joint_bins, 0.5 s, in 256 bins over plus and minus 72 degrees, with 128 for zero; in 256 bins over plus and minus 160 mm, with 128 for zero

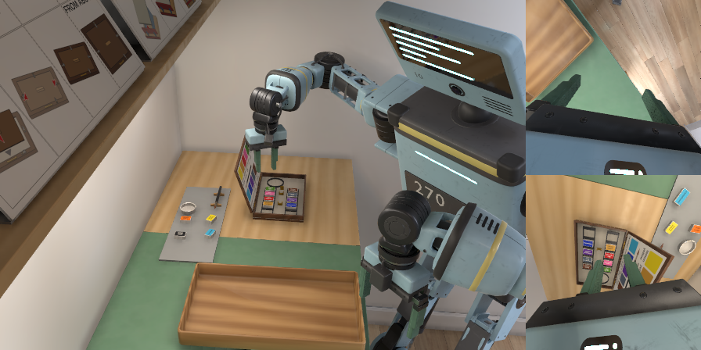R joints 86 104 -66 125 -85 90 -52, 289 -494 173, -2 -1 -100, 96 -28 -1, 37. L joints 117 38 -84 103 -81 99 -114, 469 168 244, 0 0 -100, 0 100 0, 110. Torso joints 465. Base. Camera 1054 619 949, -48 -71 -51, -83 56 1

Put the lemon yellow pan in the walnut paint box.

130 93 142 81 117 150 65 86 128 128 128 128 128 128 128 255 128 128 128 128
